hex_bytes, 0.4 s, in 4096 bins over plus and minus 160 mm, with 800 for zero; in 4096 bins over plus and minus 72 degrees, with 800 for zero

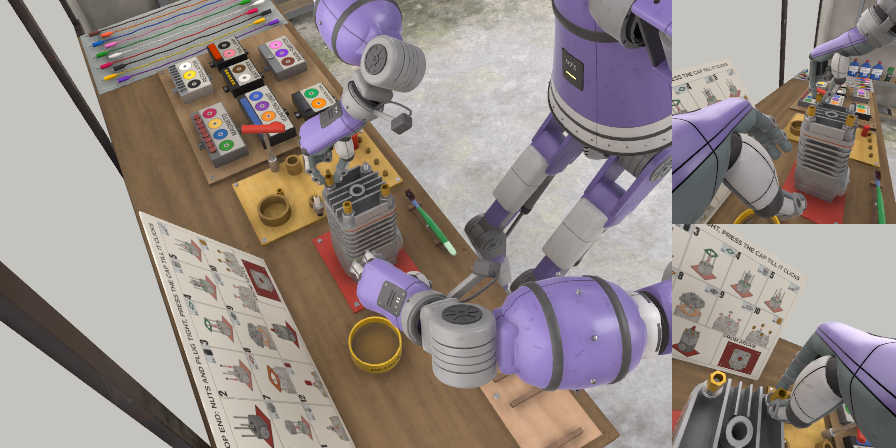R -88 670 593, -6 100 -1, -99 -6 -13, 4, tips 16 33 125, 16 59 126, 7 45 63, -10 43 55. L 14 677 406, 15 78 60, 91 13 -40, 49, tips 15 -15 124, 24 -78 126, 6 -79 125, -10 -41 66. Base. Camera 891, -9 80 59, 99 11 0

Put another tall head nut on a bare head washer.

8008008007FF800811DED7FF7BD8027F48498018018118378007FC8428008008008008008007DC800800800800800800800800800800800800800800800
